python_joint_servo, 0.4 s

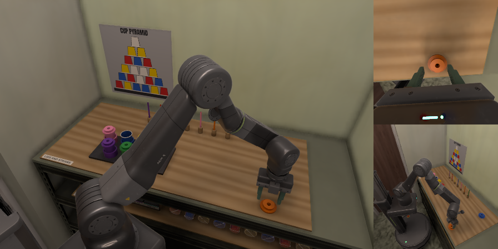R joints 31 51 78 0 51 -48, 498 -340 58, 0 1 -100, 29 -96 -1, 60. Torso joints 475. Base. Camera -145 -439 826, 65 47 -60, 58 -82 -1
arm.servo_j([0.543, 0.884, 1.364, 0.006, 0.896, -0.842])
arm.gripper.move(0.060)
torso.move(0.475)
base.move(0.000, 0.000, 0.000)

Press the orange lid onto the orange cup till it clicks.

arm.servo_j([0.551, 0.938, 1.360, 0.002, 0.842, -0.848])
